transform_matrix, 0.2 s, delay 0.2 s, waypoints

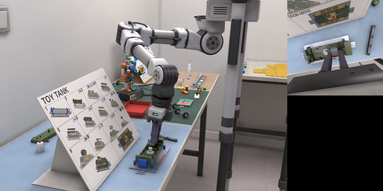R 324 475 62, 14 0 -99, 2 -100 0, 20. Base. Camera 4 1473 520, 33 -90 -28, -94 -34 1
matrix: 0.989 0.024 0.143 0.324 0.024 -1.000 0.002 0.475 0.143 0.001 -0.990 0.062; gripper: 0.020
base: 0.000 0.000 0.000

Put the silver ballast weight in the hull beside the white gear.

matrix: 0.988 0.023 0.154 0.318 0.023 -1.000 0.005 0.473 0.154 -0.001 -0.988 0.048; gripper: 0.014
